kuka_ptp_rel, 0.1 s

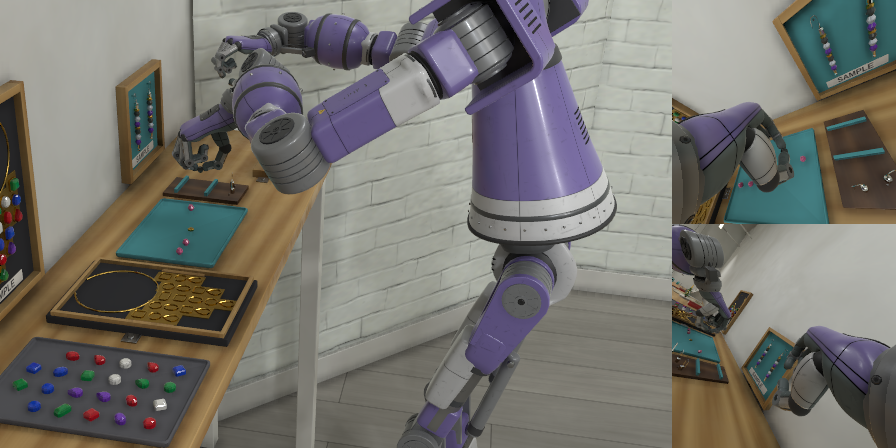R joints 62 27 -27 52 113 -67 -80, 614 -134 154, 26 62 -74, 30 68 67, 8, tips 17 31 106, 18 64 108, 6 43 74, -10 40 66. L joints 64 35 -63 107 20 -100 86, 506 165 81, 4 5 -100, -84 -53 -6, 1, tips 17 -34 106, 18 -56 108, 6 -44 69, -10 -42 61. Torso joints 519. Base. Camera -265 1495 729, 32 -84 -44, -93 -37 4

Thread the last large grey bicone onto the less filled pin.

R: PTP_REL {A1 0.03, A2 0.05, A3 -0.01, A4 0.22, A5 -0.03, A6 0.07, A7 0.15}
R: GRIP(8.0)
L: PTP_REL {A1 0.92, A2 -1.82, A3 -0.70, A4 0.78, A5 0.45, A6 -0.26, A7 -0.87}
L: GRIP(0.4)
